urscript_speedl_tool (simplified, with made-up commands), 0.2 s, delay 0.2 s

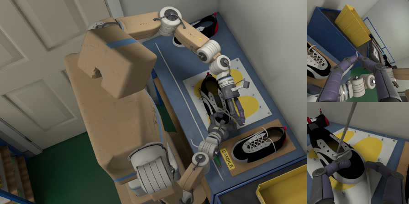R 137 1618 643, 42 46 78, 85 12 -52, 33, tips 0 -25 131, 0 25 131. L 169 1381 530, 28 30 -91, -48 -78 -41, 0, tips 0 7 147, 0 -9 148. Base. Camera 1660, -11 90 41, 99 12 0

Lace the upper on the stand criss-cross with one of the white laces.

right: speedl(in_tool([0.000, 0.000, 0.000, 0.00, 0.00, 0.00]), a=5)
right: rq_move(186)
right: set_thumb([0.000, 0.000, 0.000])
right: set_index([0.000, 0.000, 0.000])
left: speedl(in_tool([0.003, 0.002, 0.003, 0.00, 0.00, 0.00]), a=5)
left: rq_move(255)
left: set_thumb([0.000, 0.000, 0.000])
left: set_index([0.000, 0.000, 0.000])
set_base([0.000, 0.000, 0.00])
